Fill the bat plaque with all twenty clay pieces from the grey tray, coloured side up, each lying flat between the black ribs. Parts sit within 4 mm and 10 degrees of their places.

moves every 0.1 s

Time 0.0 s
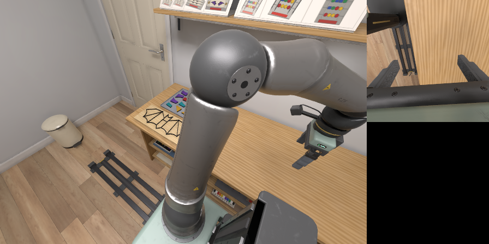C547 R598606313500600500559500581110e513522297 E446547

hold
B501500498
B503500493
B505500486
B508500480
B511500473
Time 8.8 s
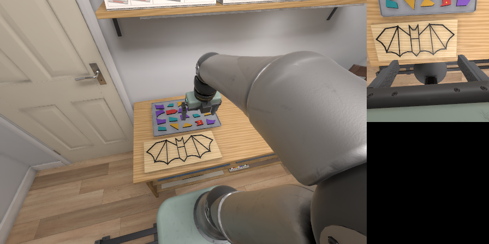C550 R513603346496598519597500523110e528520249 E486550

hold
hold
R501500501500500500500
hold
hold
R502500510500501500460
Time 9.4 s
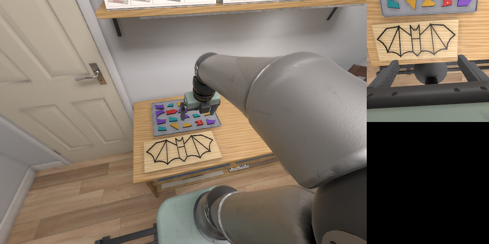C550 R513603346496598519597500522109e528520249 E486550

R504500521500501500460
R507500533499503500460
R509500541499506500470
R511501549499511500500
R512500554499515500500
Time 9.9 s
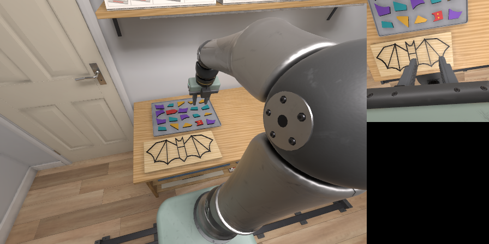C550 R518603368498598518600500509039e527518268 E486550

R513500556499517501500
R513500555499518501500
R512500555499518501500
R512501556499518501500
R512502556499518501500
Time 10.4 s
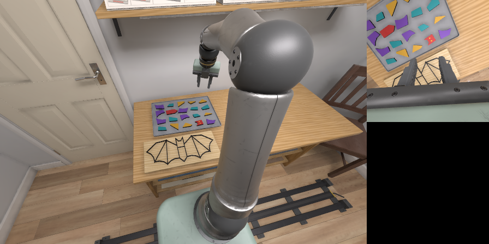C550 R525603399502599514597502475039e528524299 E486550

R512503555499518501500
R511507554499518501500
R511513554499518501500
R511520552499518501500
R511526549500519501500
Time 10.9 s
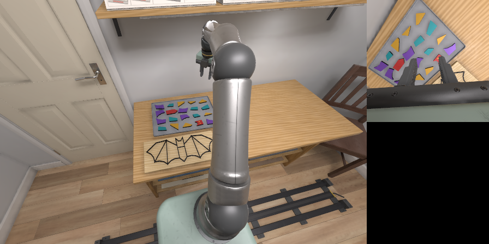C550 R531610428504599510582502443039e527541329 E486550

R510533544500519502500
R509539540500518502500
R508544535500518502500
R506548529500518502500
R504551523500518502500
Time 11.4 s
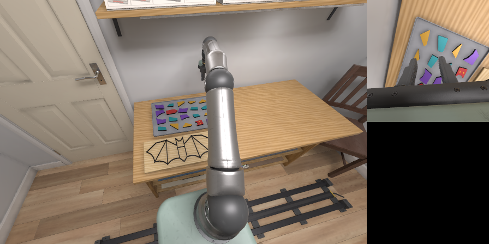C550 R535631446504600507560504420039e529569351 E486550

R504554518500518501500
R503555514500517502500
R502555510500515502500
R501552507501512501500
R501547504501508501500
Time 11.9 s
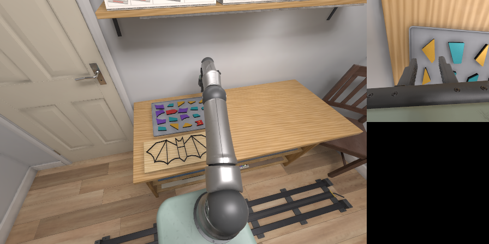C550 R537663453503600506532505406039e530591360 E486550

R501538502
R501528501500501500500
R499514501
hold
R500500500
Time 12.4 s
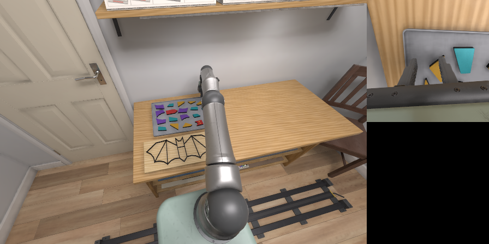C550 R537673454503600506530505405039e530599361 E486550

hold
hold
hold
R495498494499500501500
R490497488497501501500
R488498486496501501500
